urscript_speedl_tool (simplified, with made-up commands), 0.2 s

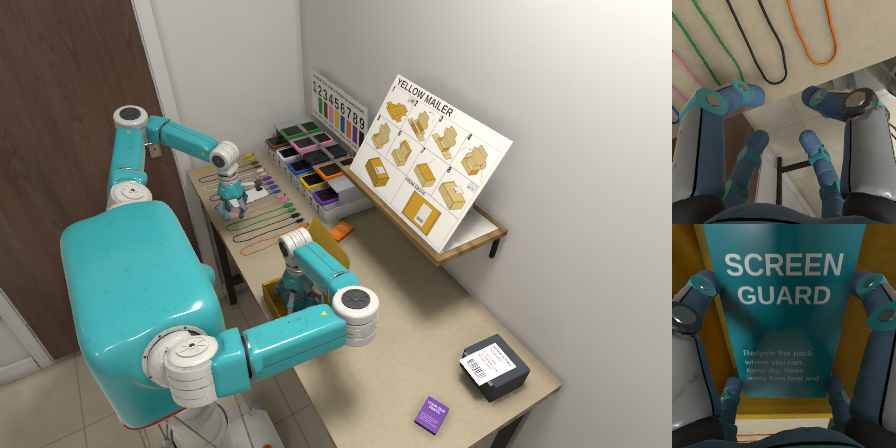R -104 976 814, -1 100 1, -96 -2 29, 117, tips 0 -65 124, 65 0 123, 0 66 123, -64 0 123. L -332 918 1132, 0 100 -1, 79 0 -62, 42, tips 0 27 123, 28 0 123, 0 -27 123, -28 0 123. Base. Camera 1900, 0 65 76, 100 0 0

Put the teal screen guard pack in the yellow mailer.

right: speedl(in_tool([-0.005, -0.005, 0.135, 0.01, -0.02, 0.01]), a=5)
right: rq_move(47)
right: set_thumb([0.000, 0.000, 0.000])
right: set_index([0.000, 0.000, 0.000])
right: set_middle([0.000, 0.000, 0.000])
right: set_ring([0.000, 0.000, 0.000])
left: speedl(in_tool([0.000, 0.000, 0.000, 0.00, 0.00, 0.00]), a=5)
left: rq_move(171)
left: set_thumb([0.000, 0.000, 0.000])
left: set_index([0.000, 0.000, 0.000])
left: set_middle([0.000, 0.000, 0.000])
left: set_ring([0.000, 0.000, 0.000])
set_base([0.000, 0.000, 0.00])
